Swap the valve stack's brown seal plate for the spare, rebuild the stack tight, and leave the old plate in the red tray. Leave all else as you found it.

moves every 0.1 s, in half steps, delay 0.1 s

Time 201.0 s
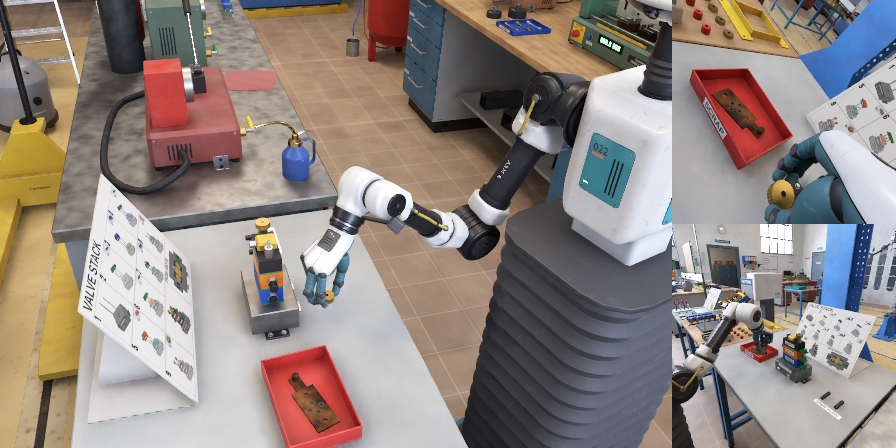C535 R502692472500600500432500426023t516529624i523566626m506568625r490541557l478541551e575688514

R491384504502504499500
R478394509500508500500t500508498i500497499r500501499
R462414512500518500500
R451440518500528500500
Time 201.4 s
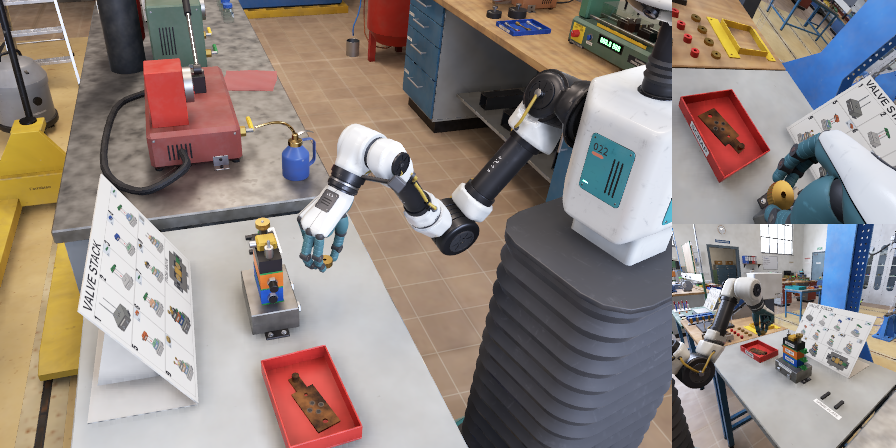C535 R499671473500600500430500429023t516528624i523565625m506568625r490542556l478541551e562680512

R446464521500536500500
R440480523500538500500
R436486524500540500500
R433492526500540500500
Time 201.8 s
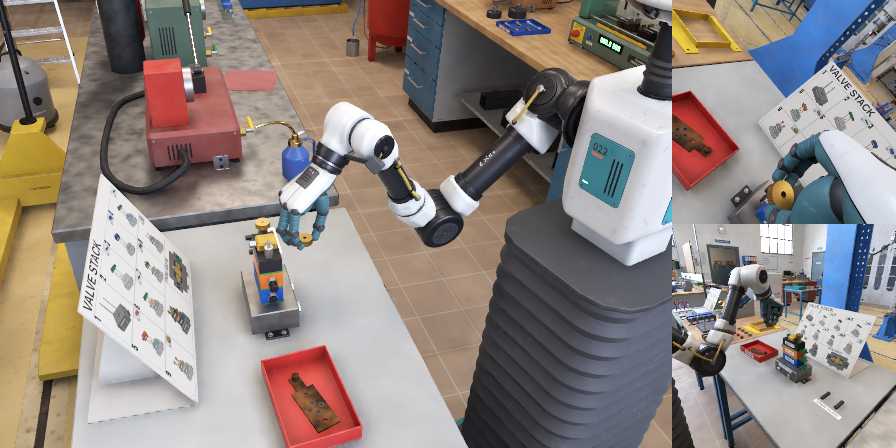C535 R488665477500600500416500446023t516528624i524565625m506568625r490542556l478541551e556675510

R435494525501538502500
R440494523501536502500
R453502518501530502500
R470514511501518502500
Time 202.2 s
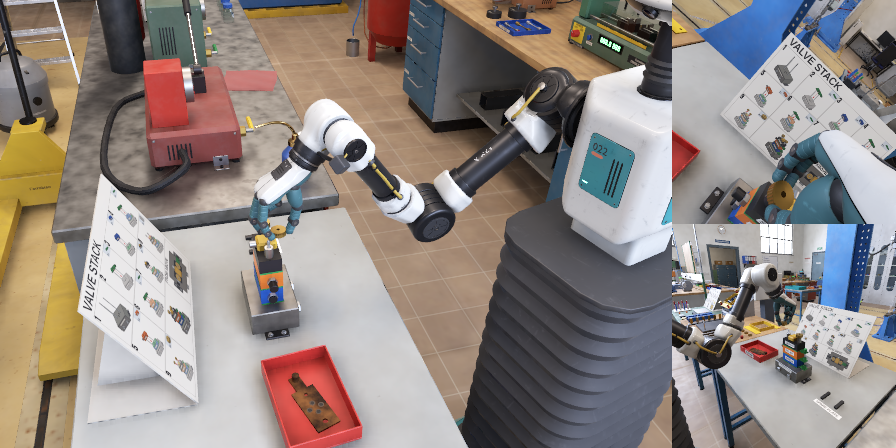C535 R475665482501600500405500468023t516528624i524565625m506568625r490542556l478541551e551671508

R487520505
hold
R502500499
hold
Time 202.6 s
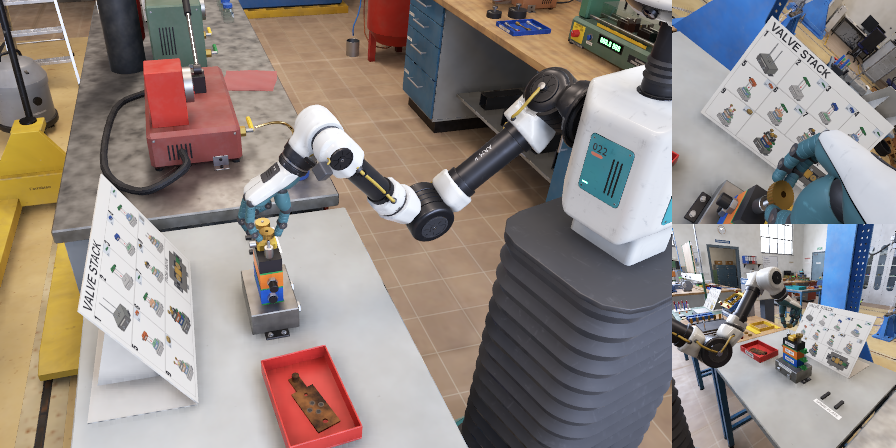C535 R472668483500600500404500473023t516528624i524565625m506568625r490542556l478541551e552672508

hold
R504504499502502499500
R504512500
R504518500
R504514500
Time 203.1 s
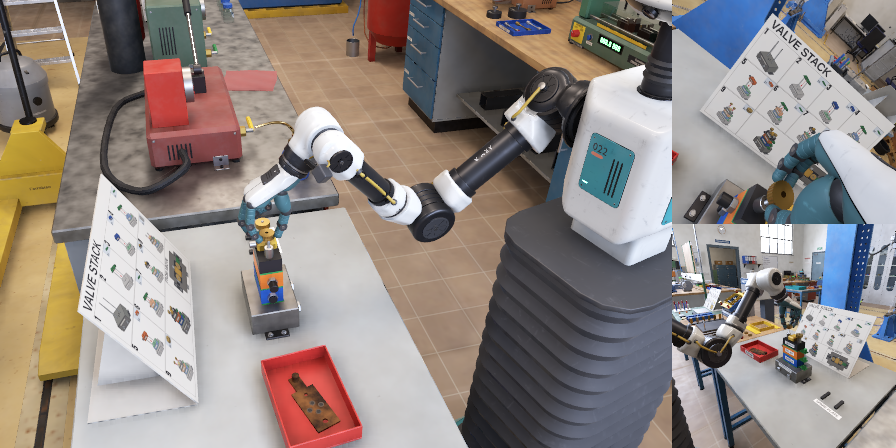C535 R472670483501600500403501474023t516528624i524565625m506568625r490542556l478541551e553672508

R504508500
R504506500500500500500
R502500499
hold
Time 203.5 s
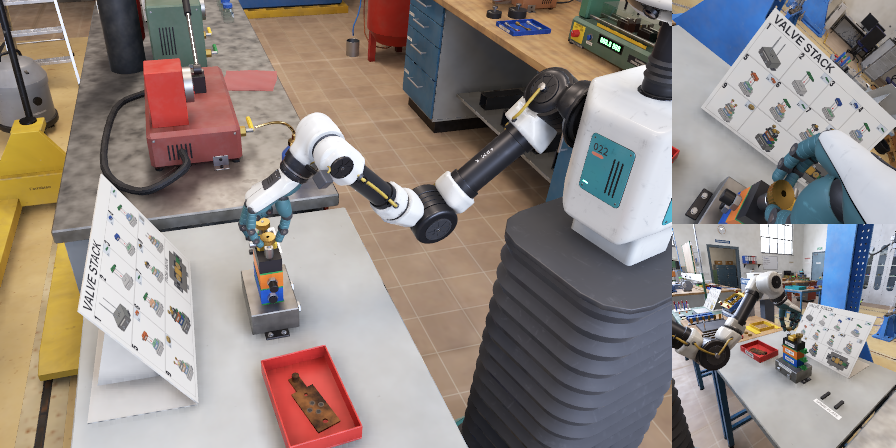C535 R473672483500600500403500474023t516529624i524566625m506568625r490542556l478541551e554673509

hold
R502500499
R502504499
R502506499
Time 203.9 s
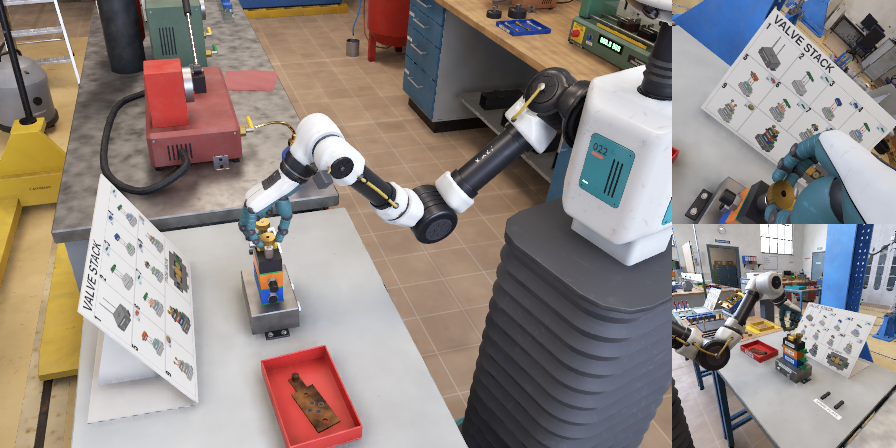C535 R472672483500600500403500474023t516528624i524565625m506568625r490542556l478541551e554674509

R502506499
hold
hold
hold
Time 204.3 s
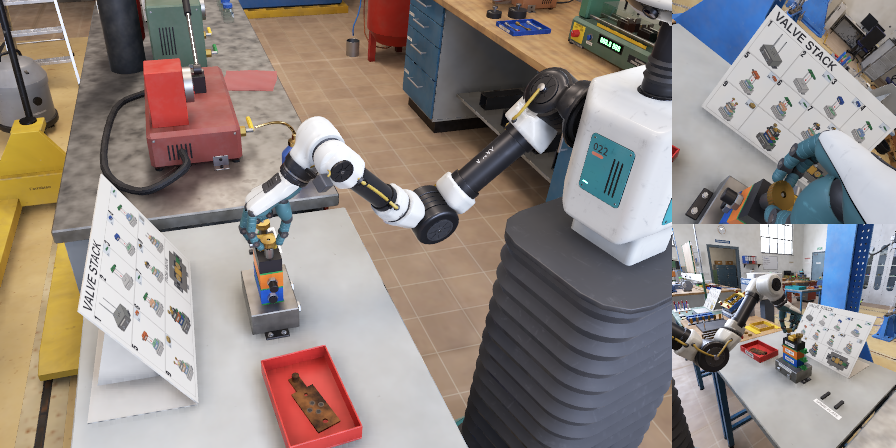C535 R472673483500600500403500474024t516527624i524565625m506567625r490542556l478541551e555674509

R502498499t500504499i500499500m500498499
Rt500501500i500500501m500499500
Rt500498500i500502500m500502500
Rt500496500i500504500m500505500
Rt500496500i500505500m500505500
Ri500504500m500503500
Rt500497500r500500503l500499501
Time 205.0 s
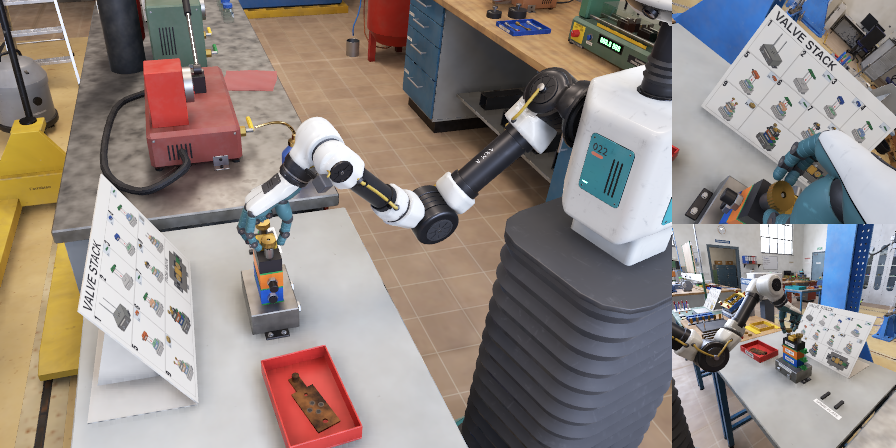C535 R472674484500600500403500474033t516523624i524570625m506572625r490542556l478541551e555674509

Ri500502500r500499504l501498505
Rr500497505
Rr500499506l500499503
R499496509l500500502
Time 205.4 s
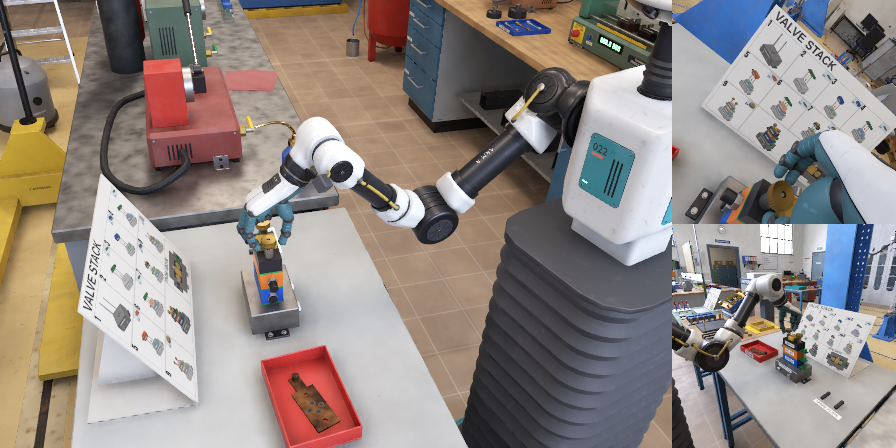C535 R472673484500600500403500474036t516521624i524572625m506572625r490540562l479539556e555674509

R493496526t499500500r500501503l500500502
R480496533r500500502
R464496522l500500502
R469496482r500500502
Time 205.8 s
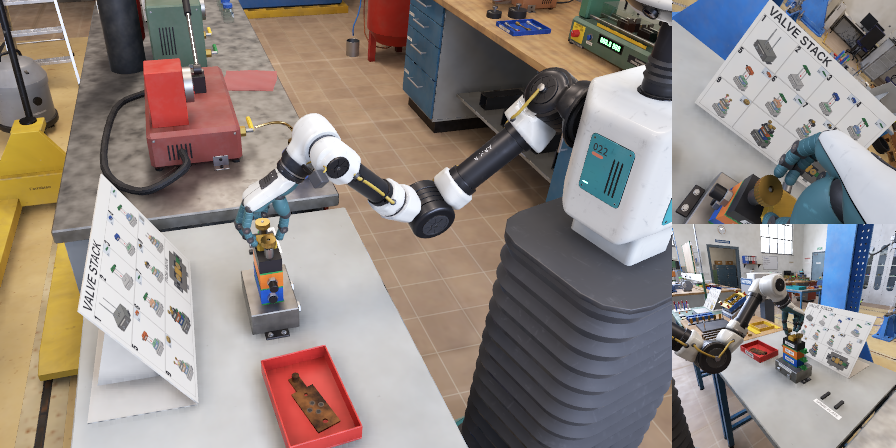C535 R469674488500600500403500474036t515521624i524572625m506572625r490540565l478539558e552672514

R495494429l500500502
R540496414
R580496440t509504500
R577494490t516512501
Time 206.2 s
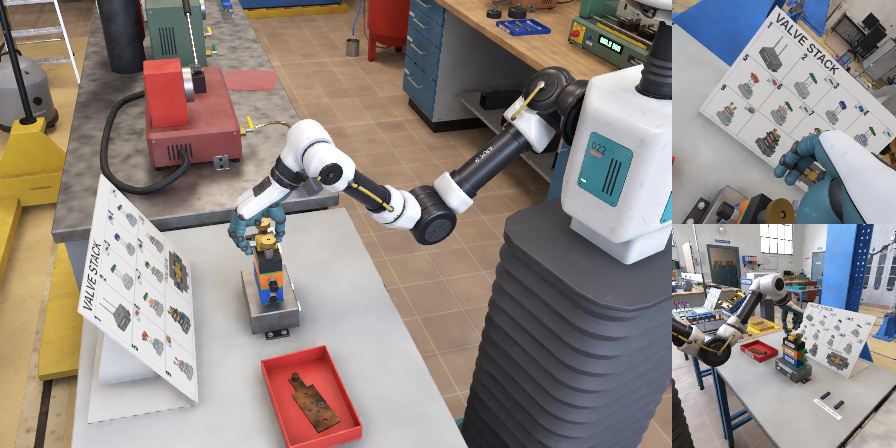C535 R473673478500600500404500473039t512518624i524572625m506572625r490541566l478539560e555673502

R542498542t505505500
R502498572t500501500
R483500586
R466500568
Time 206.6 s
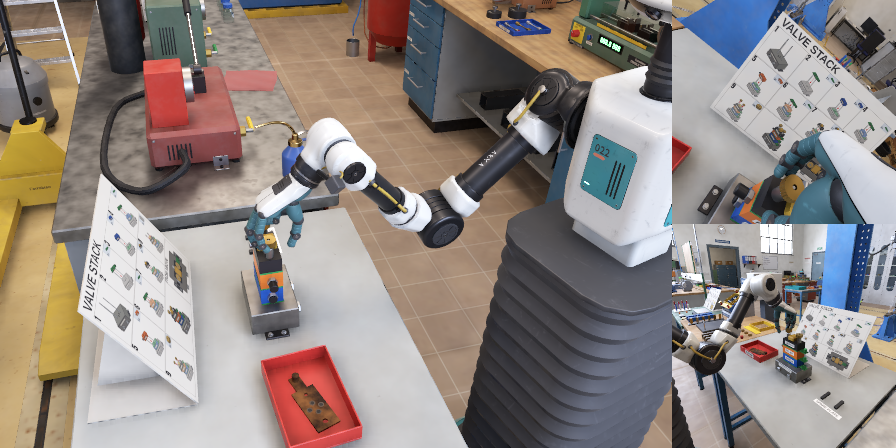C535 R476673485499600500404499473042t516522624i526578626m507580627r490541566l478539560e556676514

R443500526m498490498
R445496461i498492499m500498500
R478496408i500498500
R530496403i500500501m501501500
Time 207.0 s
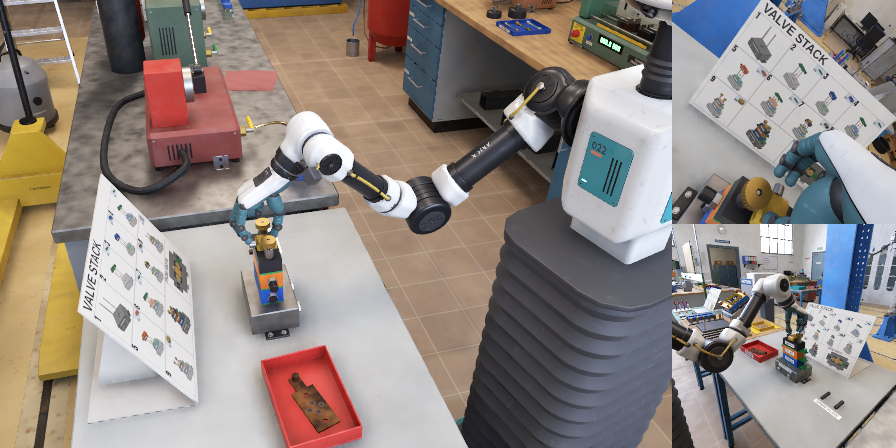C535 R467674485501600501403501474038t508518624i523571625m506571625r490541566l478539560e552671509

R575496439i500501500m500501500
R576496492t513512500
R540498545t503504500
R502496572t501501500
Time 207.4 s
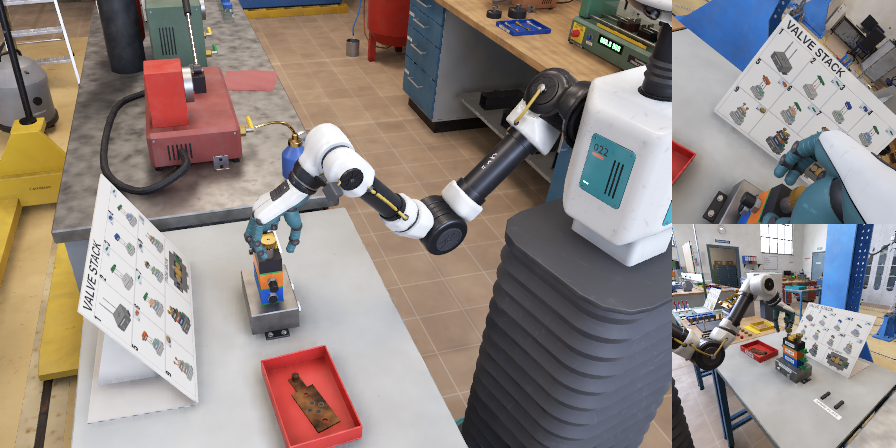C535 R478673479500600500404500473036t516522624i523572625m507574626r490541566l478539560e558677506

R483498586t499499500
R465500567m497490498
R442500522i498492499m499490498
R444494459i499492499m500498499
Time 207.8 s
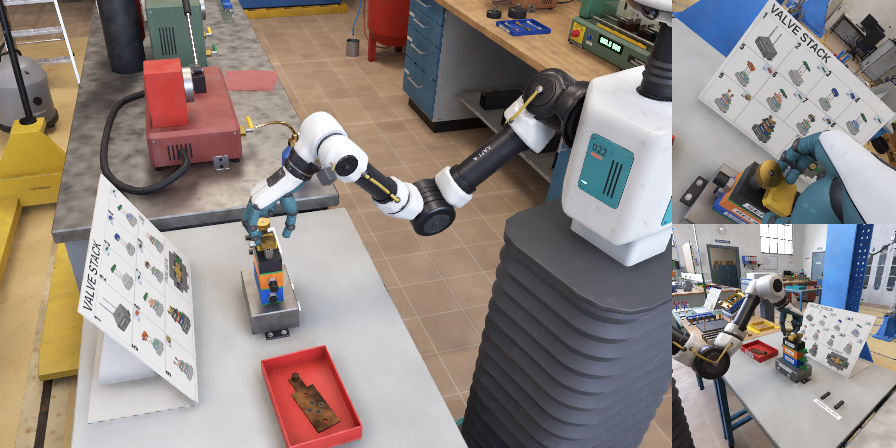C535 R471674491500600500404500474036t515521624i524573625m506572625r490541566l478539560e554674518

R478496408i500498500m500501500
R530496405i500500501
R575498439
R575496495t513513500i500501500
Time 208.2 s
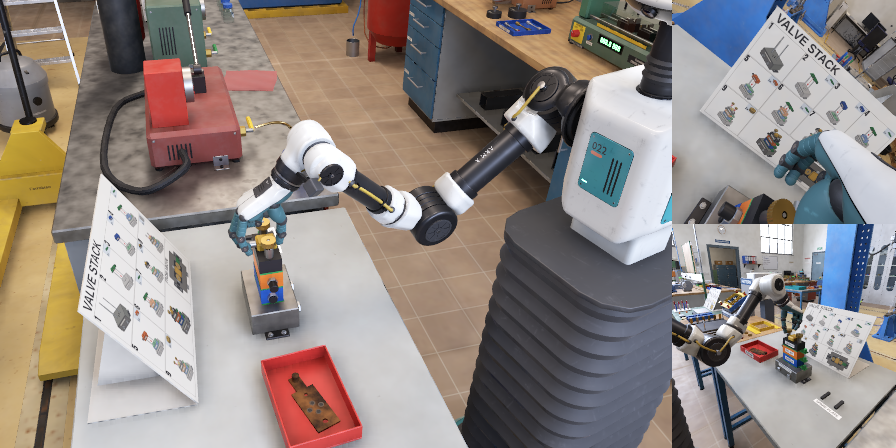C535 R473673477500600500404500474039t513518624i524572626m506572625r490541566l478539560e555673502

R541498546t503504500
R502496574
R483498584t499499500
R465500565m498489498
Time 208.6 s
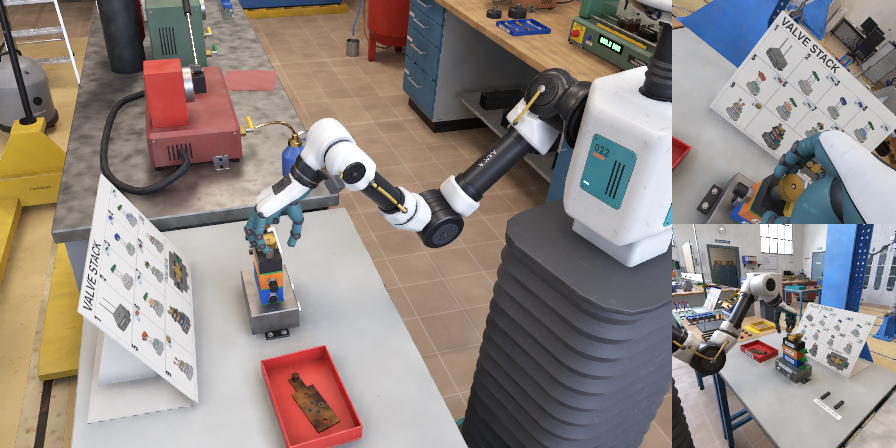C535 R476673486499600500404499473043t516522624i526579626m507579626r490541566l478539560e556676515

R442500522i498492499m499490498
R445496461i499492499m500498500
R478496408i500498500
R530496405
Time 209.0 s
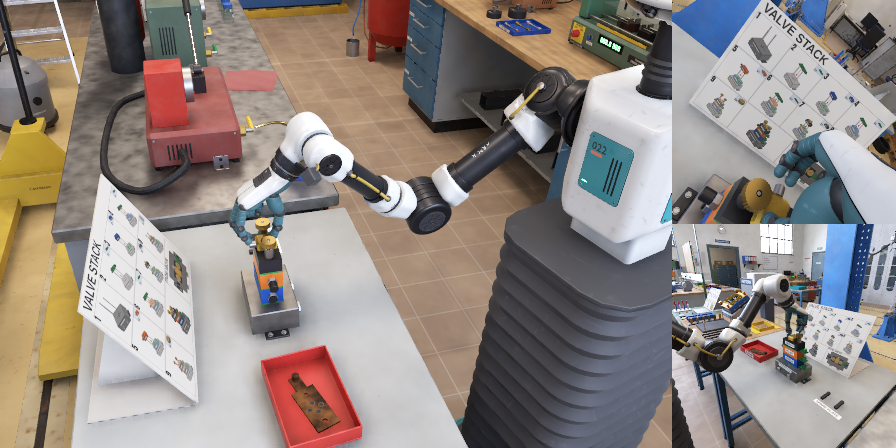C535 R467674485501600501403501474039t509517624i524571625m506571625r490541566l478539560e552671509

R577496439i500501500m500501500
R575496495t512513501i500501500
R541498546t503505500
R505496558t500501500
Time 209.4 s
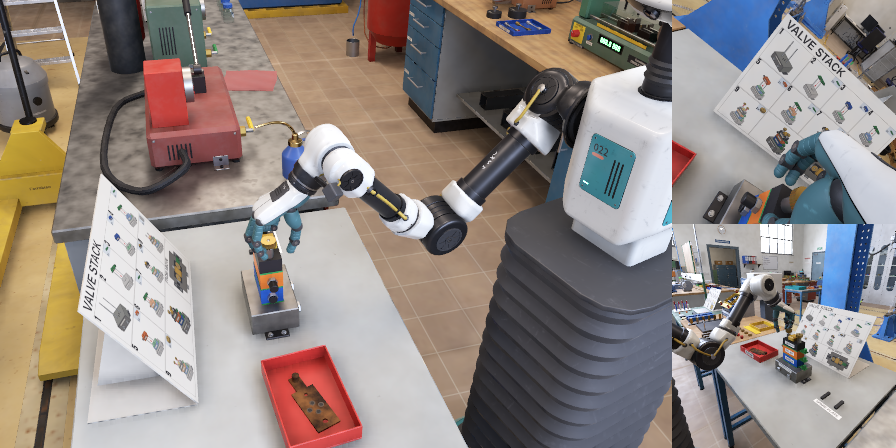C535 R478674479500600500404500473036t516522624i524572625m507574625r490541566l478539560e558677506

R495498543
Rm498490498
Rm499488498
Rm499487498
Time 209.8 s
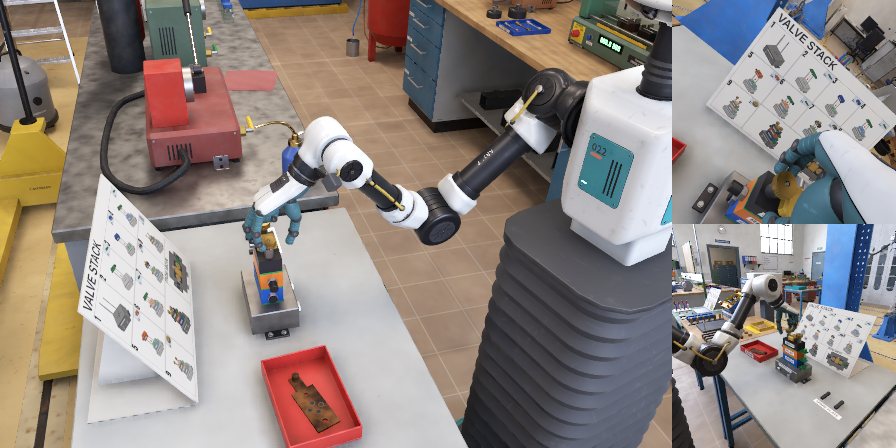C535 R476673484499600500404499473042t515521624i525577626m507581626r490541566l478539560e557676512

Ri498494499m499485497
R507500508i498493499m499483496
R501500532i498492499m500482496
R490500553i498492499m500481495
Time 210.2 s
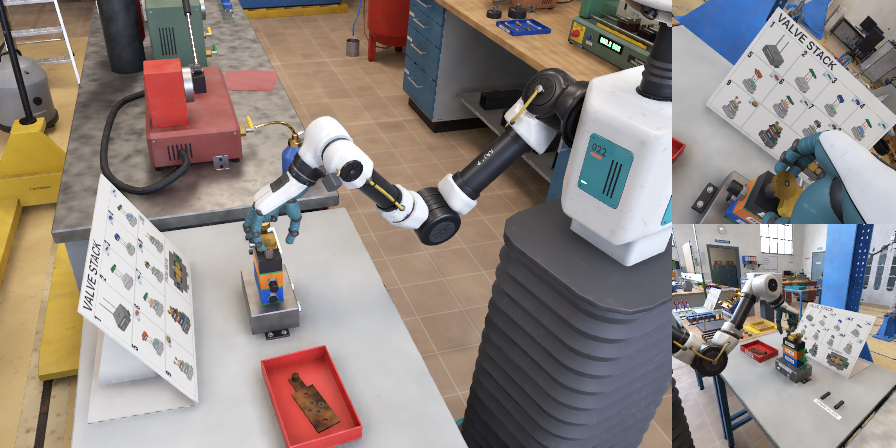C535 R475673485499600500404499473042t515521624i525578626m506578626r490541566l478539560e557676513

R460500536i497489499m500483495
R438498494i497485498m500497499
R455496432i499495499m501507502
R498498400i501503500m501510503
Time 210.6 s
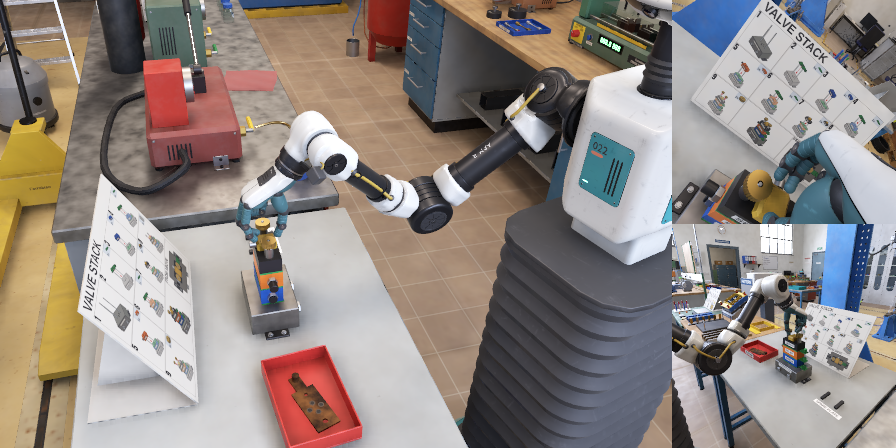C535 R467674487500600500403500474030t514521624i522567624m506564623r490541566l478539560e552671512

R554498422i501505501
R583496464t512509501i501504501m500504501
R562498523t506508500
R521498561t501502500
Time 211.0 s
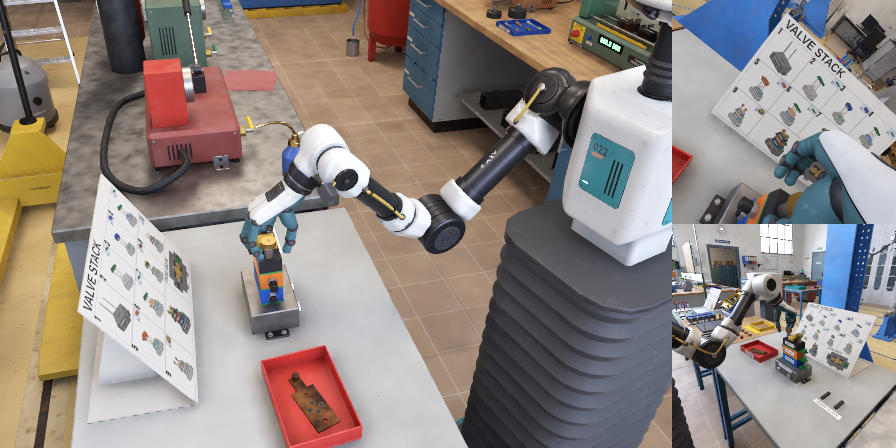C535 R478674478500600500404500474035t516521624i523572625m506572625r490541566l478539560e558676504

R487498580
R476498582
R456500547m498488498
R438498496i498491499m499496499
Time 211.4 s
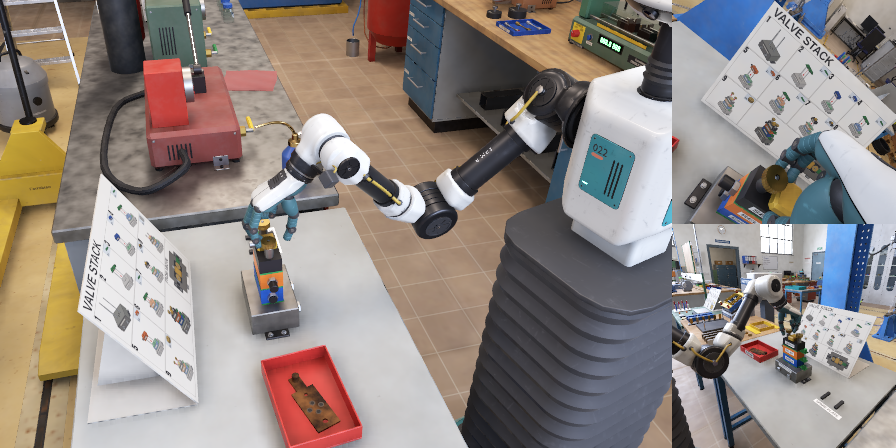C535 R473674491500600500404500474037t515522624i524575626m506572625r490541566l478539560e555675519

R457494431
R500496397i500499500m500501500
R555496419i500501500
R584496462t513508501
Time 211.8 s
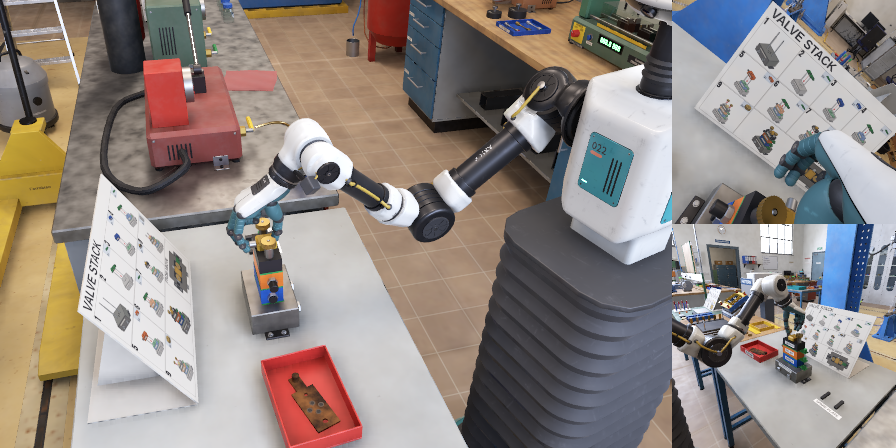C535 R470674478500600500404500473042t509514624i523572625m506572625r490541566l478539560e554673503

R562496523t508509500
R521498561t502502500
R487498580t499500500
R474500583
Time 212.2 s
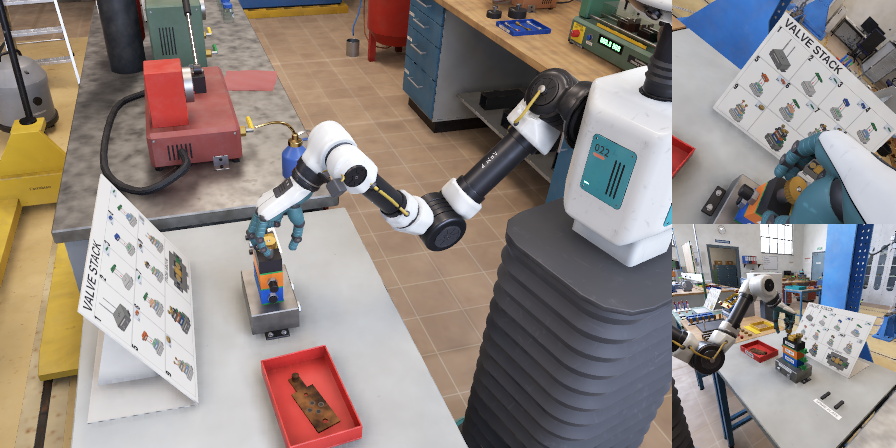C535 R476674484499600500404499473041t516522625i524574625m508582627r490541566l478539560e557676512

R454500547m498488498
R438498496i498491500m499495500
R459494430m500499500
R501496397i500499500m500501501
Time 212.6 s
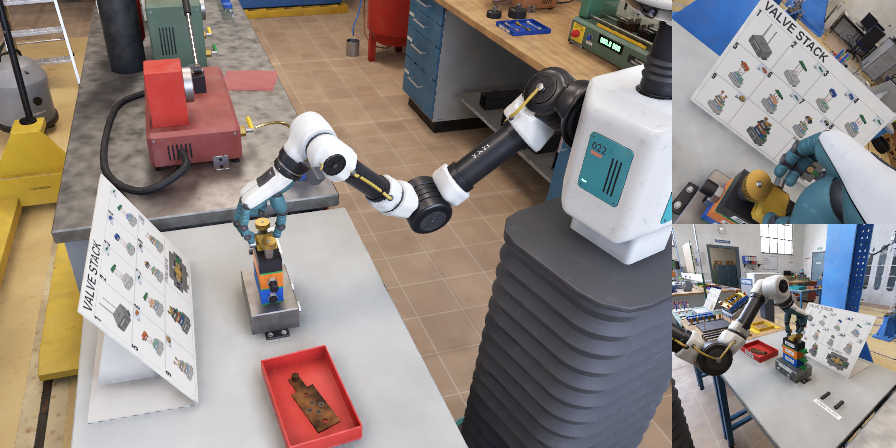C535 R467674487501600500403501474035t514521625i523572626m506571625r490541566l478539560e552672512

R556496421m500502500
R583496464t514508501m500501500
R560498524t508509500
R521498561t502502500
